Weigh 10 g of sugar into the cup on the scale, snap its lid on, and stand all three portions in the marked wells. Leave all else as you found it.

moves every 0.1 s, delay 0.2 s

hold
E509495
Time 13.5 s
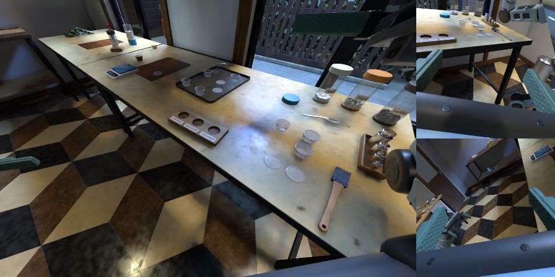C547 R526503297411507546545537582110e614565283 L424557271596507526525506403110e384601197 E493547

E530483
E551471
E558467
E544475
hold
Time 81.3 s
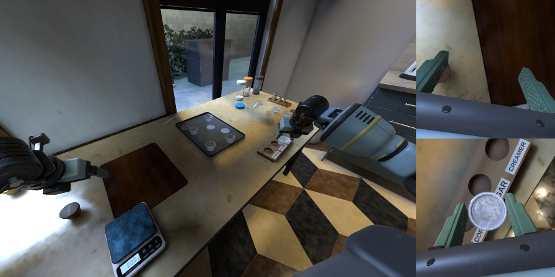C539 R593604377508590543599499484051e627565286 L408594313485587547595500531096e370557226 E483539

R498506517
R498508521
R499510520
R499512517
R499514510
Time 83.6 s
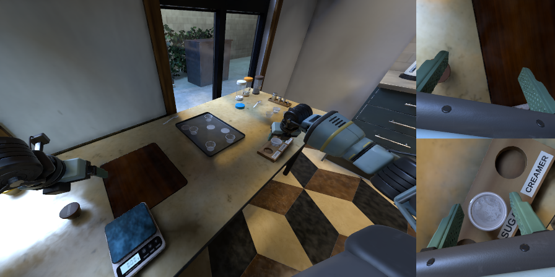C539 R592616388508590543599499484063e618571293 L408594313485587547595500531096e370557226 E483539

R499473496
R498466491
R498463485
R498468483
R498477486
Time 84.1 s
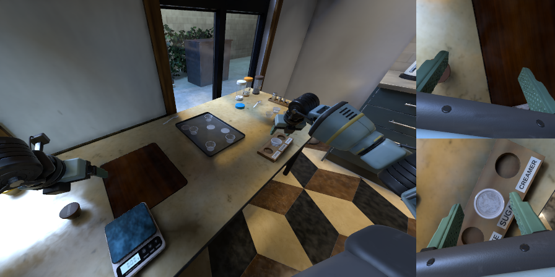C539 R591601384508590543599499484063e621566292 L408594313485587547595500531096e370557226 E483539

R499488492
R499496497
R500499499
R500500500
hold
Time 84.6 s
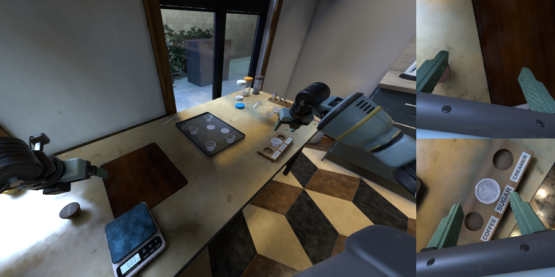C539 R590594380508590543599499484063e623563290 L408594313485587547595500531096e370557226 E483539

B503501504
B511503516
B522507532
B533511547
B542514559
B547515566
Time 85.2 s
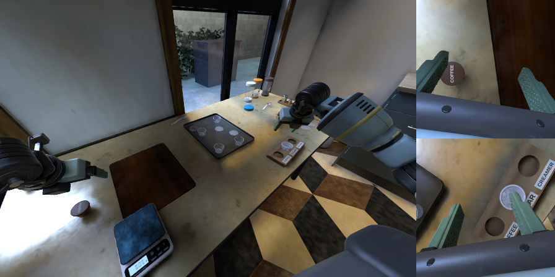C539 R590594380507590543599500484063e623564291 L407594313484587547595500531096e370557227 E483539

B548516568
B547515567
B542514561
B534511550
B525508535
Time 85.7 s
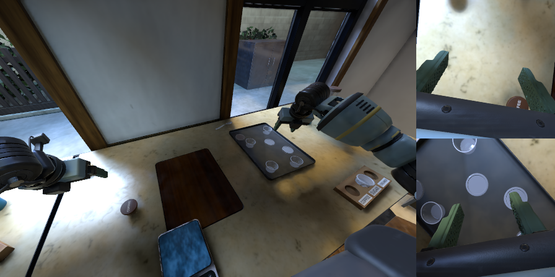C539 R590595380508590543599499484063e626563286 L408594313485587547595500531096e372557227 E483539

B513504519
hold
hold
hold
hold
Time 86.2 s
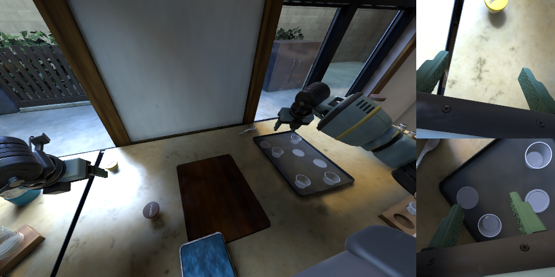C539 R590594380508590543599499483063e623564291 L408594313485587547595500531096e370557227 E483539

hold
hold
hold
E502500
E519500
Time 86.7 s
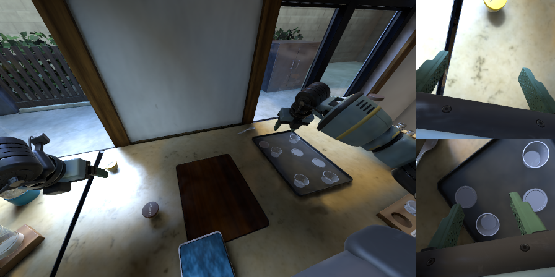C539 R590594380508590543599499484063e623564290 L408594313485587547595500531096e370557227 E483539

E548500
E581500
E604500
E607500
E590500
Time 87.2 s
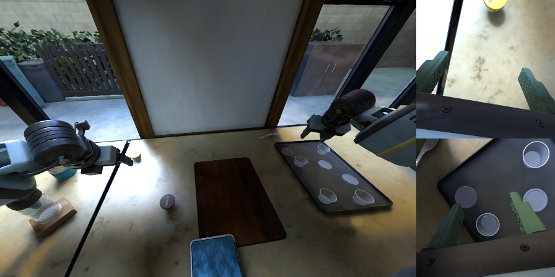C539 R636594342522590538588499452063e637564246 L442594340501587549600500497096e378557271 E502539

E557500
hold
hold
hold
hold
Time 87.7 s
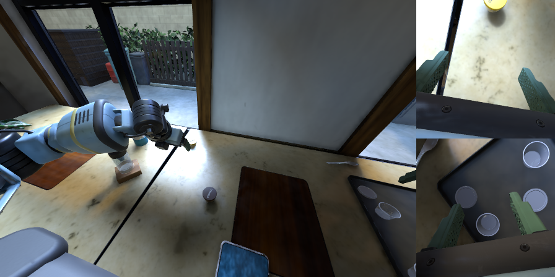C539 R661594304531590531572499431063e638564211 L473594352514587548596500472096e393557301 E517539

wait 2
L501503506500500500472
L503506514
L507510525499500500500
L509514535
L510517540499500501500
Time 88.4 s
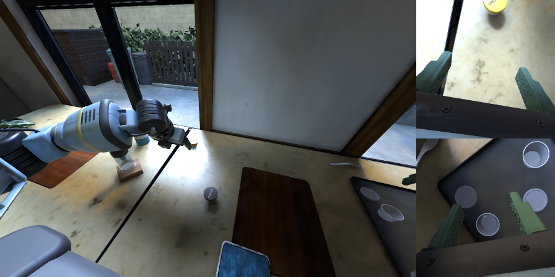C539 R661594304531590531572499431063e638564211 L474596356514587547596500472073e396558303 E517539

L510517542499499501500
L511516542
L510515539499500500500
L507511529
L505506519
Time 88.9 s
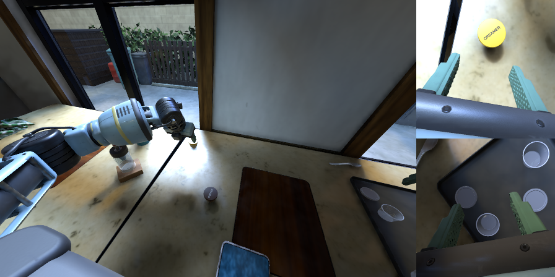C539 R661594304531590531572499431063e638563211 L480605380513589544596500472068e411562309 E517539

L502502509
hold
hold
hold
L502503502
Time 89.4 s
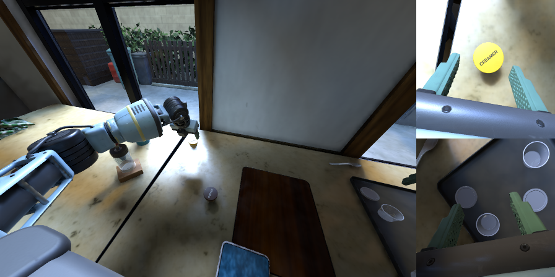C539 R661594304531590531572499431063e638563211 L481607385513589545596500472068e416562310 E517539

L504507505500499500500
L506513507
L506518508
L505520507
L503519505
L502514503
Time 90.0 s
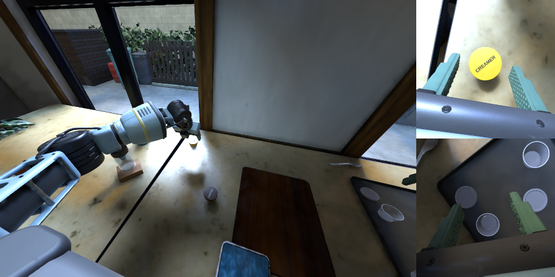C539 R661594304531590531572499431063e638563211 L484614388512589545596500473068e421565311 E517539

L500510502
hold
L500501500
hold
L500500500501500500479
